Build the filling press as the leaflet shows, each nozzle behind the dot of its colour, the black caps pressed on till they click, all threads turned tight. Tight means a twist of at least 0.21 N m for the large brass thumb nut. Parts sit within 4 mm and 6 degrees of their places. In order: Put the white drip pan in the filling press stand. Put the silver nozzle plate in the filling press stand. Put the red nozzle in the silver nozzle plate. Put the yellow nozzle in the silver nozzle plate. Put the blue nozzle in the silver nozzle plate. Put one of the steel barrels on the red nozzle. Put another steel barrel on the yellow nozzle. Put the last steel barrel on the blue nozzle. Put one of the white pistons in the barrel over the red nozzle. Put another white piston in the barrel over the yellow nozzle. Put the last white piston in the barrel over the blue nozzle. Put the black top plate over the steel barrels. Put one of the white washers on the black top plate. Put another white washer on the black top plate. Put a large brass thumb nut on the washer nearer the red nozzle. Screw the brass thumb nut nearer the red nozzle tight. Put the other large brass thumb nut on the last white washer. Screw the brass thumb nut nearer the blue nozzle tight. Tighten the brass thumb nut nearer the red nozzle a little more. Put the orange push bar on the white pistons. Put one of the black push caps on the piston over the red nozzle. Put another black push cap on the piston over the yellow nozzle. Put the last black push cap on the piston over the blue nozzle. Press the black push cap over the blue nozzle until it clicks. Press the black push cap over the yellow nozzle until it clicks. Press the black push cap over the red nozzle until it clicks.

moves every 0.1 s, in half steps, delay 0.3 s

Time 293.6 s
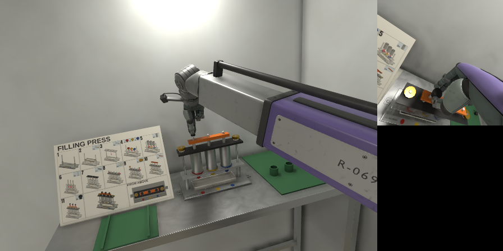C517 R495566439500600500502500600017t515530622i524561623m507562622r492529564l483531556e511522390

R500512497
R502514499
R502512499t502512497i499496499r500500499
hold
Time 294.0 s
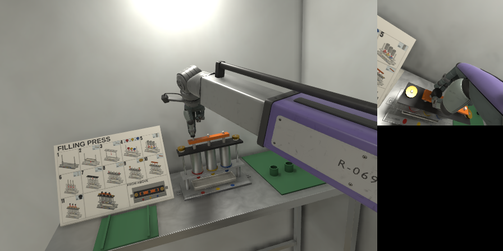C517 R494568438497600499503501600017t515530622i524561623m507562622r492529564l483531556e512524390

R503502497
hold
hold
R503496500
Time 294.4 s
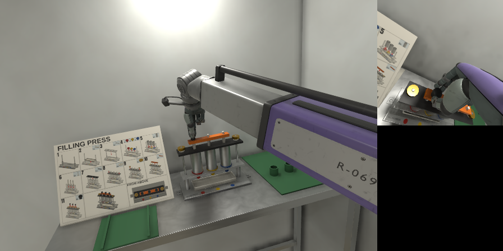C517 R494570438497600499502501600017t515530622i524562623m507562622r492529564l483531556e512525390

hold
hold
hold
R502496499
hold
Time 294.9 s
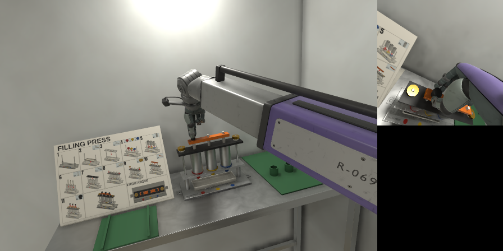C517 R494570438497600499502501600017t515530622i524562623m507562622r492529564l483531556e512525390

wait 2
R502500499t501506498i499497499m500497499
Rt500501500i500501500m500501500r500500499l500500499
Rt500499500r500500501l500500501
Ri500501500m500501500r500500501l500500501
R504498499t500499500i500501500r500500501l500500501
Rt500499500i500501500m500501500r500500499
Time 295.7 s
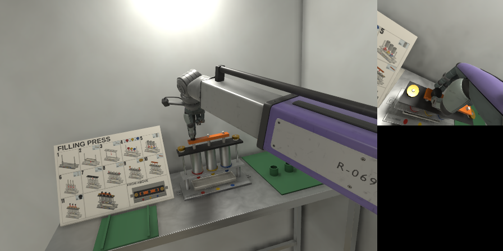C517 R494570438497600499502501600020t516529623i524563623m507564623r492529564l483531556e512525390

Rt500495500i500505500m500505500r499500500
R502492499t500492499i500508500m500509500r500500503l500500502
R502476499i500509500m500509500r499502510l500500505
R506458500t500496500l500501510
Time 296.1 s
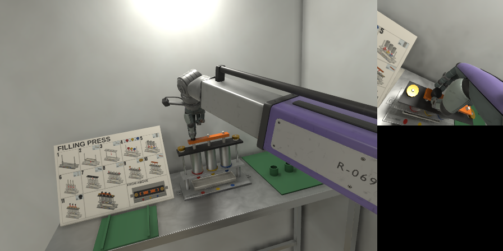C517 R494570438497600499502501600023t515527623i524565623m507565623r492529564l482531557e512525390

R525442507r499502509
R550438515r500501505l500501509
R579460527503502500500r500501503l500500505
R600492535506502500500l500501504
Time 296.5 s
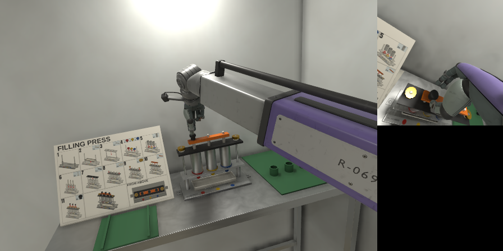C517 R496564439497600499502501600039t515520622i524574623m507574623r491530574l482532565e513520391

R608520539506502500500
R607532537504502499500
R607538537506504498500l500500501
R608542536
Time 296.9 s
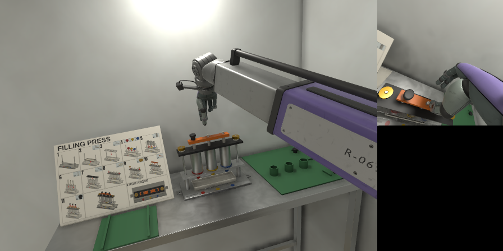C517 R510560444497600501503499600039t515520622i524574623m507574623r491532578l482532570e523517394

R607540537504502499500
R607540537504502499500
R605540536506502498500
R605540536506504498500
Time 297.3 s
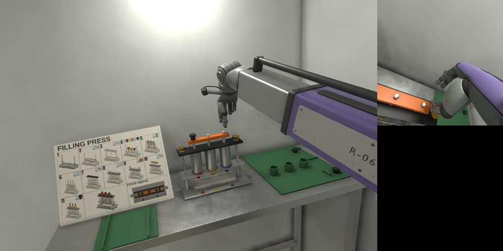C517 R530567452497600504505496600039t515521622i524574623m507574623r491532578l482532570e540524398

R607540537506504498500
R604540537
R605540536506502498500
R605540536507502499500
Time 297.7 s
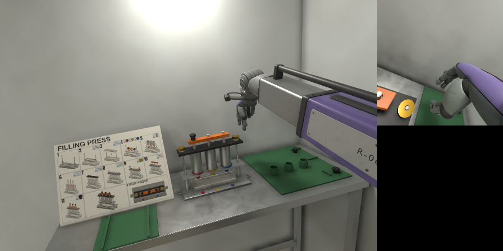C517 R553577461499600507507493600039t515521622i524574623m507574623r491532578l482532570e560533404

R607540537
R604540537504502499500
R604540537506504498500
R602540535506504498500
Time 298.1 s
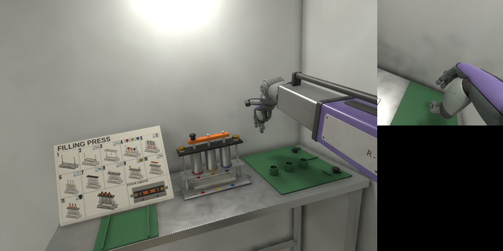C517 R570584467499599510507490599039t515521622i524574623m507574623r491532578l482532570e572539408

R605540536506504498500
R604544537
R600550535504502499500
R594558532504502499500
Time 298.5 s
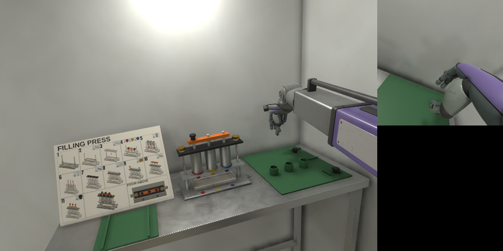C517 R590592475500599513509487599039t515521622i524574623m507574623r491532578l482532570e588547414

R582568527506502498500
R564574521
R537564513
R518548505
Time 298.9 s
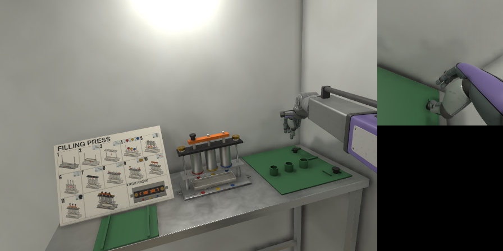C517 R611604482501599516510484598039t515521622i524574623m507574623r491532578l482532570e607559422

R504524499
hold
R500500497
hold
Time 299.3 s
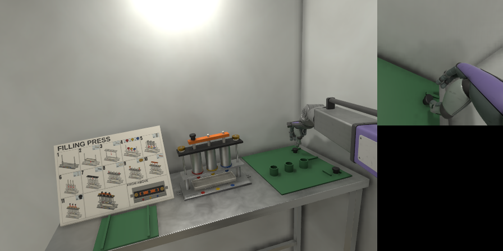C517 R616614484502599517510483598039t515521622i524574623m507574623r491532578l482532570e611567423

hold
hold
hold
R499498496
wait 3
R499510498
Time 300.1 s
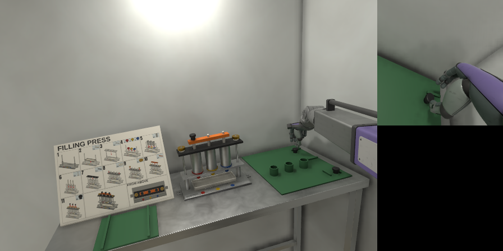C517 R616615484502599517511483598039t515521622i524574623m507574623r491532578l482532570e611569423

R499522498
R499532498
R502532499
R502526499
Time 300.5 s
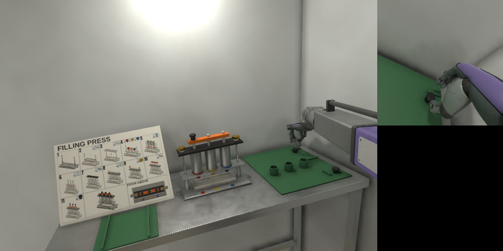C517 R616617484502599517511483598039t515521622i524574623m507574623r491532578l482532570e611569423

R502516499
hold
R500500497
hold
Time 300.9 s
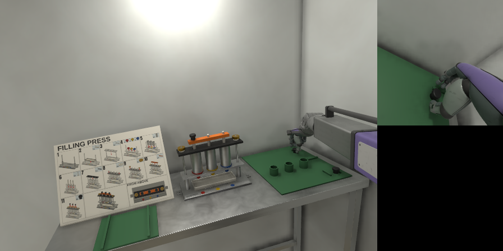C517 R616623484502599517510483598039t515521622i524574623m507574623r491532578l482532570e611575423

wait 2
Rt500504499i500497500m500497500
Rt500506499i500496500m500495500
Rt500506500
Ri500496500m500495500
Rt500503500i500496500m500495500
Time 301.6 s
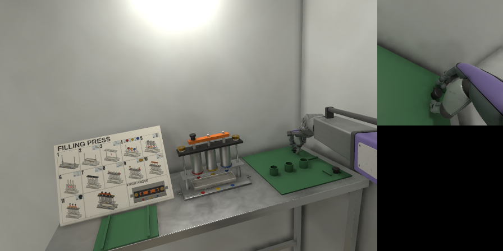C517 R616623484502599517511483598034t515523622i524572623m507572623r491532578l482532570e611576423

Rt500504500i500496500m500495500
Rt500504500i500496500m500495500
Rt499504500i500496500m500495500
Rt499500500i500496500m499500500
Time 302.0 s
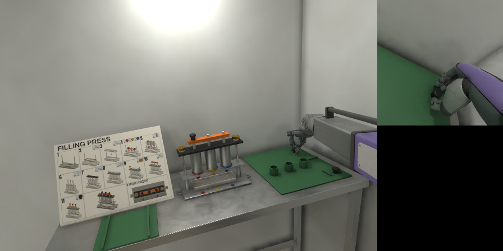C517 R616623484502599517511483598025t515527622i524568623m507566623r491532578l482532570e611575423

Ri500496500
Ri500495499
Rt501505499i499499500m500497499
Rt501511497i499498499m500494498r500499497l501500498
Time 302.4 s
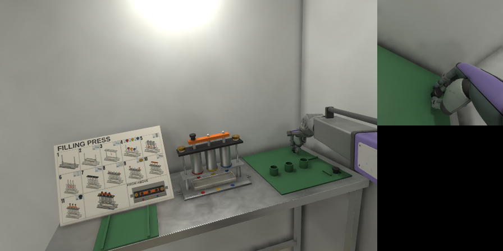C517 R616623484502599517511483598020t515529622i524564623m506564623r491532578l482532570e611575423

Rt502512496i499498499r500499496l502499496
R499488498i499495499r500499496
R499468498t501511497i499494499m500494498r500499496l502499496
R489440494r500499496l501499496
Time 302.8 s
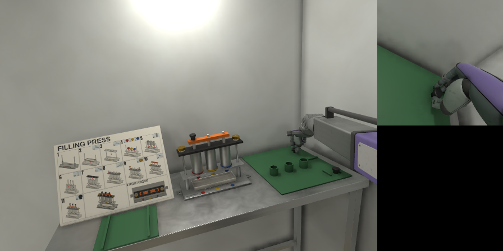C517 R616623484502599517511483598018t515530622i524563623m506563623r491531577l482532569e611575423

R471418485r500499496
R445410476r500499496l501500496
R423414466r500499496l501500496
R408426461
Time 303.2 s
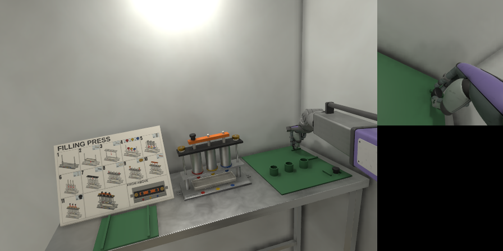C517 R614614483502599517511483598018t515530622i524563623m506563623r492530572l483530563e609567422

R399436458t501513496i499494499m500493498r500499496l500500497
R395444456501500502500t501515495i499493498m500492497r500499496
R394446454t501516494i499492498r500500496
R397448455r500500496l500501499
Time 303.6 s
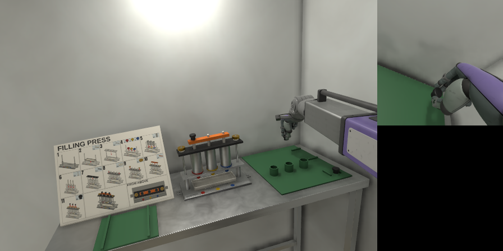C517 R600601477502598517511483598017t515530622i524563623m506563623r492529569l484530559e599557417

R398448456500500500500
R398450456r500500497
R397450457
R395448456
